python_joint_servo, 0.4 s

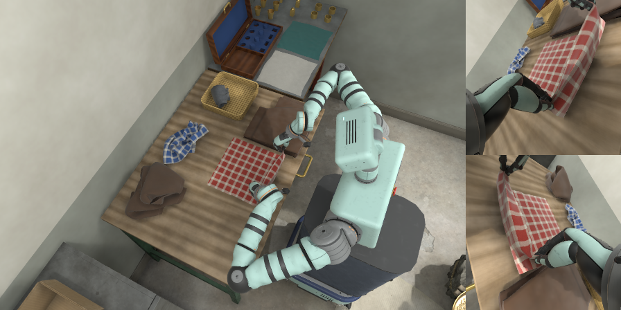R joints 72 71 -61 142 82 -87 86, 394 -134 890, -9 -5 -99, 86 50 -10, 0, tips 12 36 105, 18 41 105, 3 40 106. L joints 63 59 -54 141 77 -99 93, 402 103 880, -3 1 -100, -88 47 3, 0, tips 14 -33 106, 18 -45 106, 4 -39 105. Torso joints 185. Base. Camera 185 601 2148, 27 -43 -86, -89 -45 -5
right.servo_j([1.250, 1.234, -1.063, 2.482, 1.435, -1.518, 1.508])
right.gripper.move(0.000)
right.move_thumb(0.012, 0.036, 0.105)
right.move_index(0.018, 0.041, 0.105)
right.move_middle(0.003, 0.040, 0.106)
left.servo_j([1.098, 1.033, -0.937, 2.459, 1.349, -1.731, 1.615])
left.gripper.move(0.000)
left.move_thumb(0.014, -0.033, 0.106)
left.move_index(0.018, -0.045, 0.106)
left.move_middle(0.004, -0.039, 0.105)
torso.move(0.185)
base.move(0.000, 0.000, 0.000)

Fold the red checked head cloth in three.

right.servo_j([1.237, 1.198, -1.082, 2.425, 1.391, -1.537, 1.561])
right.move_thumb(0.017, 0.069, 0.085)
right.move_index(0.015, 0.021, 0.094)
right.move_middle(0.005, 0.026, 0.097)
left.servo_j([1.050, 1.007, -0.954, 2.456, 1.203, -1.756, 1.692])
left.move_thumb(0.017, -0.069, 0.085)
left.move_index(0.016, -0.021, 0.093)
left.move_middle(0.004, -0.029, 0.098)
